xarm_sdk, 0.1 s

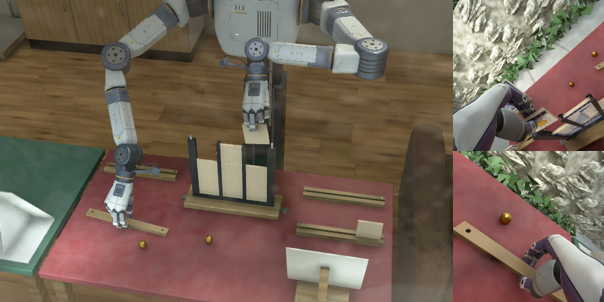R 656 -327 15, 0 0 -100, 99 -13 0, 19, tips 14 29 124, 23 63 125, 6 63 125, -10 43 56, -22 42 51. L 503 71 344, 0 12 -99, -100 0 0, 3, tips 16 -36 124, 24 -54 125, 7 -55 125, -10 -43 56, -22 -42 51. Base. Camera 1880 337 1419, -74 -19 -64, -22 97 -4
right.set_servo_cartesian([655.9, -327.1, 15.2, -180.0, 0.0, 82.8])
right.set_gripper_position(170)
right.move_thumb(14.3, 28.8, 124.2)
right.move_index(23.4, 63.2, 125.1)
right.move_middle(5.8, 63.0, 125.3)
right.move_ring(-9.8, 42.9, 55.9)
right.move_little(-21.9, 42.0, 51.0)
left.set_servo_cartesian([502.9, 70.9, 343.7, 180.0, 6.9, -90.0])
left.set_gripper_position(27)
left.move_thumb(15.5, -36.2, 124.4)
left.move_index(23.6, -54.0, 125.3)
left.move_middle(6.8, -54.7, 125.1)
left.move_ring(-10.2, -42.9, 56.0)
left.move_little(-21.8, -41.5, 50.8)
base.move(0.0, 0.0, 0.0)

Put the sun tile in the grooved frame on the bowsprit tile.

right.set_servo_cartesian([655.9, -327.3, 15.2, -180.0, 0.0, 82.7])
right.set_gripper_position(40)
right.move_thumb(14.8, 42.8, 120.3)
right.move_index(22.6, 57.2, 123.4)
right.move_middle(6.2, 55.9, 122.6)
right.move_ring(-9.9, 43.2, 55.7)
right.move_little(-21.6, 42.1, 51.1)
left.set_servo_cartesian([501.7, 70.8, 337.7, 181.7, 6.5, -88.2])
left.set_gripper_position(0)
left.move_thumb(16.6, -44.8, 121.8)
left.move_index(22.6, -49.7, 124.2)
left.move_middle(6.1, -51.6, 123.9)
left.move_ring(-10.5, -42.6, 55.7)
left.move_little(-21.4, -41.5, 50.8)
